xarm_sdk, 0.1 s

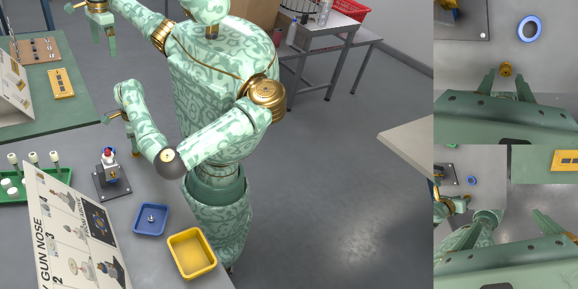R 299 -311 314, 0 1 -100, 0 -100 -1, 110. L 335 -90 52, 0 0 -100, -41 -91 0, 44. Base. Camera 719 691 821, -53 -53 -66, -75 65 9
right.set_servo_cartesian([298.5, -310.6, 314.1, -179.6, 0.2, 0.0])
right.set_gripper_position(850)
left.set_servo_cartesian([335.0, -90.1, 52.2, -179.9, 0.0, -24.1])
left.set_gripper_position(339)
base.move(0.0, 0.0, 0.0)

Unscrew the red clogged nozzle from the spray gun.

right.set_servo_cartesian([298.4, -310.6, 314.1, -179.6, 0.2, 0.0])
left.set_servo_cartesian([337.9, -88.5, 100.6, -180.0, 0.0, -43.3])
left.set_gripper_position(262)
